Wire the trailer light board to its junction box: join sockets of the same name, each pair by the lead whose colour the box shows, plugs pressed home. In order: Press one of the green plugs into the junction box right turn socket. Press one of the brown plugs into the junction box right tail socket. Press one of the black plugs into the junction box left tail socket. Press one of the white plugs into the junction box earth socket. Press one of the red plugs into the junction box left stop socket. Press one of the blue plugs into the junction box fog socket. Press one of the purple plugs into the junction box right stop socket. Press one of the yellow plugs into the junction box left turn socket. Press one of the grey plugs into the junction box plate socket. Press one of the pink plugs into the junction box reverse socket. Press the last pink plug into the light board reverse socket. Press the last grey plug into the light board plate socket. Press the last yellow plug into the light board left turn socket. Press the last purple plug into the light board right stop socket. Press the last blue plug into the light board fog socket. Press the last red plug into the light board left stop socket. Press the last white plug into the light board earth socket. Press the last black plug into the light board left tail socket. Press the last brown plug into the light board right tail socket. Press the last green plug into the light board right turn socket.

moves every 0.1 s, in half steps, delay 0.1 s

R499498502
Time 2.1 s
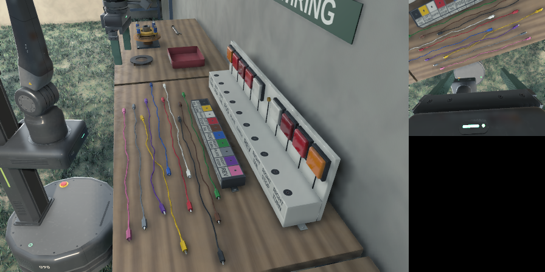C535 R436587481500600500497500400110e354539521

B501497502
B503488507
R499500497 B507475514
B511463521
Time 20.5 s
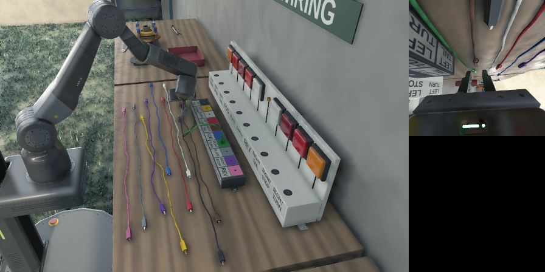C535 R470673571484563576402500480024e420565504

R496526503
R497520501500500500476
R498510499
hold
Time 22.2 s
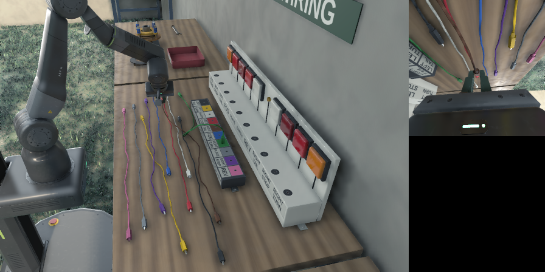C535 R449665552494585552401500489013e393547496

R511444393456512497500
R540442394455512499500
R557442401457512500500
R573446409457512500500
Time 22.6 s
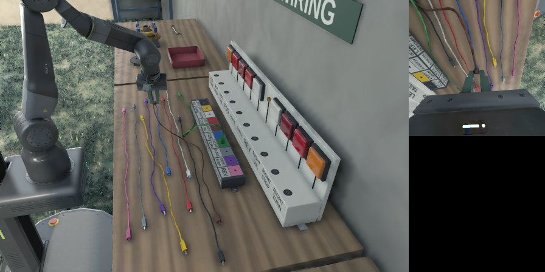C535 R449653530499597523400500498013e380541487

R587452421457512500500
R603466446456510502500
R616480468458510503500
R622492487461510502500
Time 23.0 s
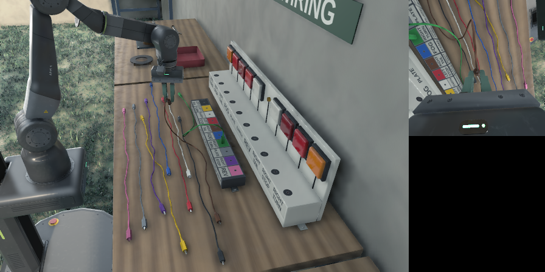C535 R467643513499600492400500506013e390545490

R622496496462510503500
R623496499462510503500
R618500499464510504500
R603522498463510505500
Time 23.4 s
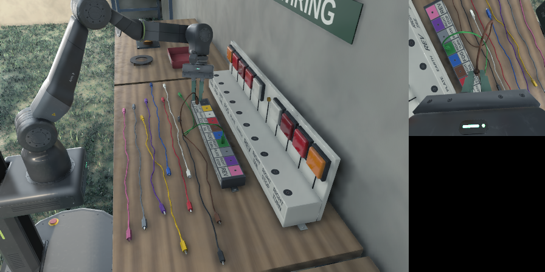C535 R494641512495593464401500514013e414560503

R583550496463510505500
R545582496469508507500
R507598495478506504500
R488578493487502502500
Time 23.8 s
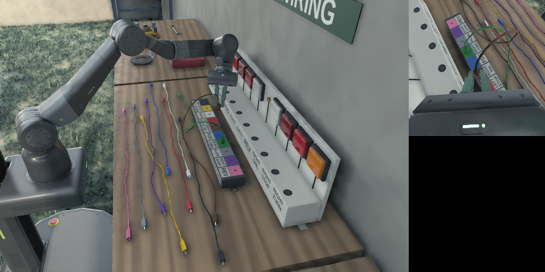C535 R512652512487581443402500521013e435585515

R483548493
R488524496500500500500
R494510499
hold
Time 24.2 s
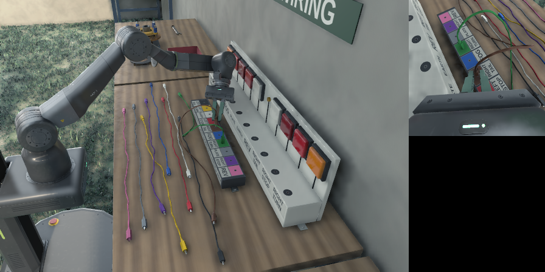C535 R509664511486577438402500522013e436589517

hold
hold
hold
R498504499
